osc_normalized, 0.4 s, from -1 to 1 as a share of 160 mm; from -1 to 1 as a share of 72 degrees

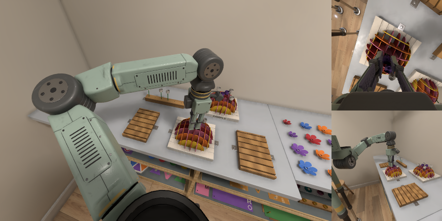R 573 -136 112, 0 0 -100, 99 10 0, 19. Base. Camera 238 -5 515, 72 -4 -70, -6 -100 0

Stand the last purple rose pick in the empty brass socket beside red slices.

[0.000, 0.000, 0.000, 0.000, 0.000, 0.003, 0.44, 0.000, 0.000, 0.000]
